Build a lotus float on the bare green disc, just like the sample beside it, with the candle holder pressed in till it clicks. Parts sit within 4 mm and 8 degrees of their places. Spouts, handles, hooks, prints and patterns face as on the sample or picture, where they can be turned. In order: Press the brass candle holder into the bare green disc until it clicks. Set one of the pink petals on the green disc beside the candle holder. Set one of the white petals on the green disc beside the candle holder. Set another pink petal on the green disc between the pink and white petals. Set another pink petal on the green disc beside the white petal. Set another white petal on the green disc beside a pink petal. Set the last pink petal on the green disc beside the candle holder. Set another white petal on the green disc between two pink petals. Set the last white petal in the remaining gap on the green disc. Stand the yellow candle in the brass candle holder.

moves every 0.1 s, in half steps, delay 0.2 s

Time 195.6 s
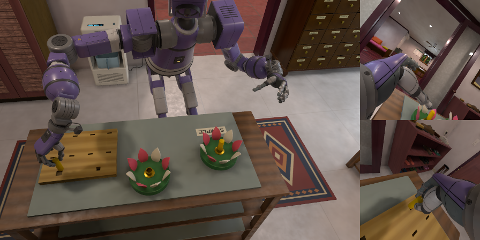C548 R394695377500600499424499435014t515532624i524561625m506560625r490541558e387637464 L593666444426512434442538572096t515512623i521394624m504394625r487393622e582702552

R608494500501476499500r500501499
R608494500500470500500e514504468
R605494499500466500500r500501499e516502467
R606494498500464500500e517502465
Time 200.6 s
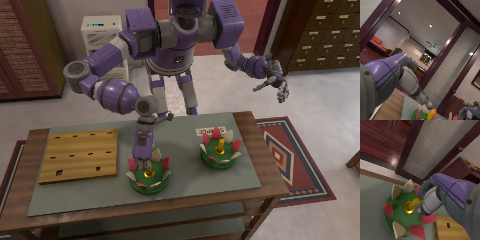C548 R473695376502600502480502402034t514522624i524571625m506571624r490542559e409644434 L593666444426512434442538572096t515512623i521394624m504394625r487393622e582702552

R473472533t500494500r500499505
R462466548
R458462555
R458464555
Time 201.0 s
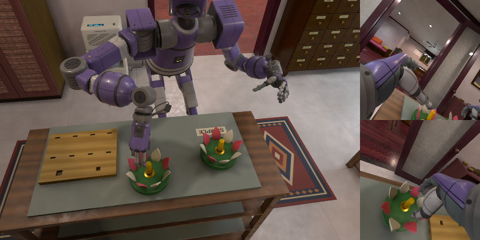C548 R469687381502600501480502402062t515509625i524585625m506585625r490540565e403641439 L593666444426512434442538572096t515512623i521394624m504394625r487393622e582702552

R467474541
R482484525
R494492511
hold
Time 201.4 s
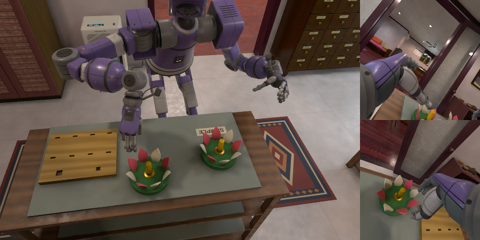C548 R461681391502600501480502402062t515508624i524585625m506585625r490540566e396638447 L593666444426512434442538572096t515512623i521394624m504394625r487393622e582702552

hold
hold
hold
hold
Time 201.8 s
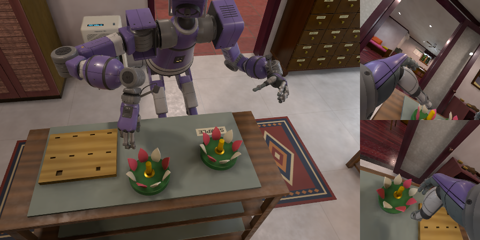C548 R461680392502600502480502402062t515508624i524585625m506585625r490540566e396638448 L593666444426512434442538572096t515512623i521394624m504394625r487393622e582702552

hold
hold
hold
hold
